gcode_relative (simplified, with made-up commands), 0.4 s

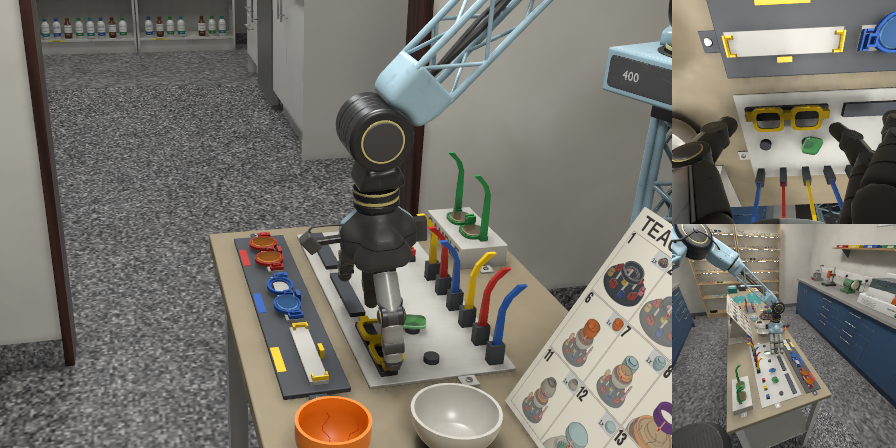R 794 107 49, -9 1 -100, -37 -93 2, 127, tips 0 -76 176, 30 124 157, 0 74 178, -30 122 159. Base. Camera 1350 908 630, -47 -78 -41, -86 50 3

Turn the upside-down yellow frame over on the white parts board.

G91 G1 X0.8 Y6.0 Z4.9 A-0.1 B-1.0 C23.9 S99.6
M100 (thumb) 0.0 7.7 0.0
M100 (middle) 0.0 -13.5 -0.1
